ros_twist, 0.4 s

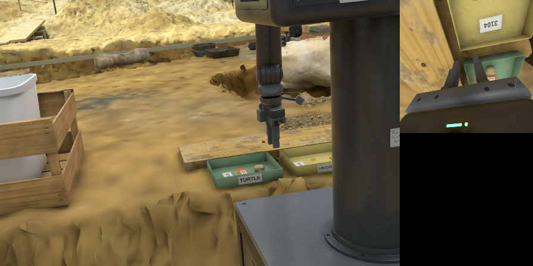R 599 20 68, 0 0 -100, -100 -7 0, 33. Camera -752 417 531, 95 -12 -28, -15 -98 -10

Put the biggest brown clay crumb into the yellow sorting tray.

twist: {linear: {x: 0.004, y: 0.002, z: -0.046}, angular: {x: 0.00, y: 0.00, z: 0.00}}
gripper: {position: 0.030}
